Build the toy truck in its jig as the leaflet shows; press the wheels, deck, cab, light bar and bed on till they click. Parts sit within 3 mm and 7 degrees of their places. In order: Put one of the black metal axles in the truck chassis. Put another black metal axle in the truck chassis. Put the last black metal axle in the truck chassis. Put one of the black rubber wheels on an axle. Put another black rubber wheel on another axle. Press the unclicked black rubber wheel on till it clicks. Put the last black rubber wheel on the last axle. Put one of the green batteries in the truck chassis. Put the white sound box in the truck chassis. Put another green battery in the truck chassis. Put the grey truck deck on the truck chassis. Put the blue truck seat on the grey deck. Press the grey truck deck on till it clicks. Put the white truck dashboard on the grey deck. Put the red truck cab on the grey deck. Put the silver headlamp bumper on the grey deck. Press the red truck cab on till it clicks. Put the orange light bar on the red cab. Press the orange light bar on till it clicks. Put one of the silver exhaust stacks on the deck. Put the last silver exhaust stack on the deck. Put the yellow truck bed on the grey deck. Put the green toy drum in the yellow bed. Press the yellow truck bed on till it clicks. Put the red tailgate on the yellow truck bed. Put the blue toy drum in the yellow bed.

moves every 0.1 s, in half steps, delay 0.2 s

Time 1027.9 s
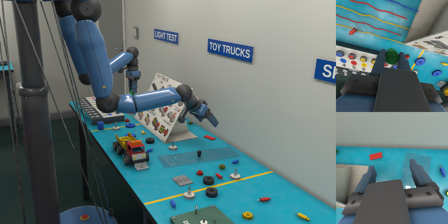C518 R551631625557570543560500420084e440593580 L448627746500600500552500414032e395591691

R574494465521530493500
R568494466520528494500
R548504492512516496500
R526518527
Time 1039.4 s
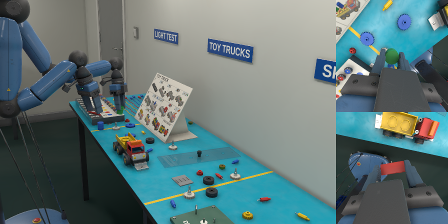C518 R422610598521597511573491433059e347594562 L441632671510598485448492415032e356584670

L520500394495532496500
L516502394495532496500
L517506396495534491500
L519512397493534488500
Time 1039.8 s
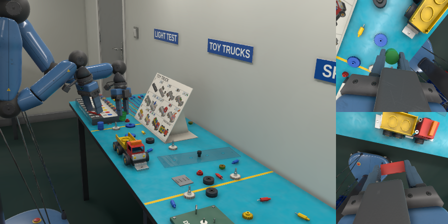C518 R422610598521597511573491433059e347594562 L446633647509598480429492430032e361582663

L520516398492532486500
L518516406492530486500
L512514421493524488500
L508510439494518489500
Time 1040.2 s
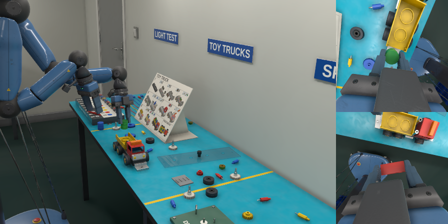C518 R422610598521597511573491433059e347594562 L449636627512596474414496448032e363579658

L504506466496510493500
hold
hold
hold
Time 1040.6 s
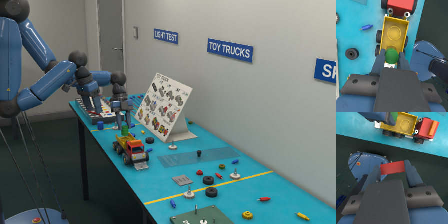C518 R422610598521597511573491433059e347594562 L451638616515594469409500459032e365578653

hold
hold
L501516497
L502530495501500502500
L502528495
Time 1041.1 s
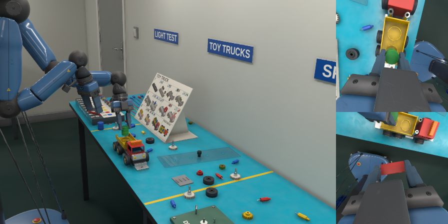C518 R422610598521597511573491433059e347594562 L451638616515594469409500458032e365578653

L501520497
L498512501
hold
hold
